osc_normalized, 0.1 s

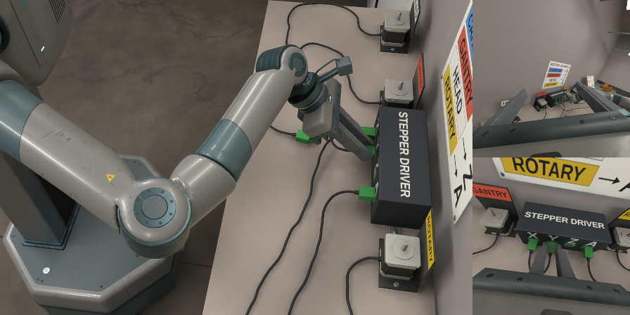R 777 -136 53, 66 -3 -75, -4 -100 0, 21. L 636 301 331, 63 -77 -7, -68 -59 44, 128. Camera 636 -783 870, -11 59 -80, 99 13 -3

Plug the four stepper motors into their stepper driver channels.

[0.000, -0.003, 0.006, -0.003, 0.005, 0.005, 1.00, -0.004, -0.001, 0.001, 0.000, 0.000, 0.000, -1.00]
